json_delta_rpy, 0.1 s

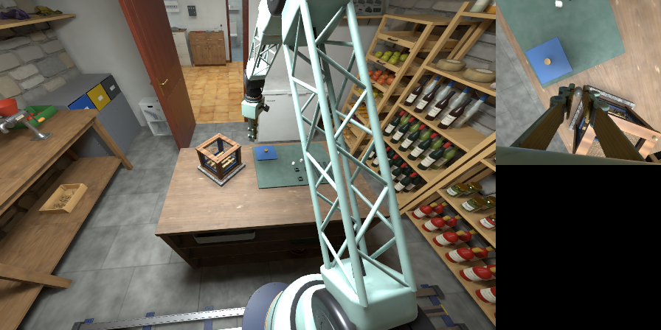R 880 106 1083, 1 -1 -100, -86 52 -1, 18. Base. Head -5 47. Camera 60 204 1707, 68 -6 -73, -8 -100 0

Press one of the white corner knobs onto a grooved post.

{"arm": {"position": {"x": -4.7, "y": 23.2, "z": 4.9}, "grip": 0.00}}
